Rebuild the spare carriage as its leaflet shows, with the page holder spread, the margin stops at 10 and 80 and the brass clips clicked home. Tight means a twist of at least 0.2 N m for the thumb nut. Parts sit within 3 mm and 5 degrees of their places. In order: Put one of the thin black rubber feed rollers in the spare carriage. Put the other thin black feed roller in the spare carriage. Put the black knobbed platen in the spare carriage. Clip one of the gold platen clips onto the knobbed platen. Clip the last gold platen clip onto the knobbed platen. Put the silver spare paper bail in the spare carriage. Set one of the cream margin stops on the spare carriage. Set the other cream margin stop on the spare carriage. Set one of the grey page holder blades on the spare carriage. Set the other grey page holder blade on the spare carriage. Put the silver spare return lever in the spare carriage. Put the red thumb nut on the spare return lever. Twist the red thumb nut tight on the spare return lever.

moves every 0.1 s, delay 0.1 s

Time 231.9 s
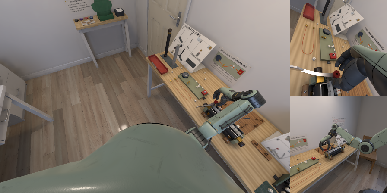C557 R628667352500600500519500598042t519526649i531587650m508587650r487549579e558641281

R477478508500516500500
R477477509500517500500
R477478509500517500500
R479479508500516500500
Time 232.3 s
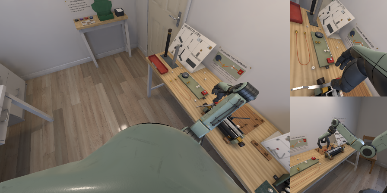C557 R619657356500600500542500591045t519524649i531588650m508588650r487548580e550645283

R484485506499511501500
R493493503499505500500
R499499501500501500500
hold
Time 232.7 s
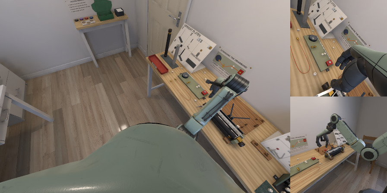C557 R613652358500600500555500584045t519524649i531588650m508588650r487548580e548645285

R500500500
R496504496500494500500t500505500i500497500m500496500
R490512489500484500500t500506500i500496500m500495500
R487517484500477500500i500496500m500495500
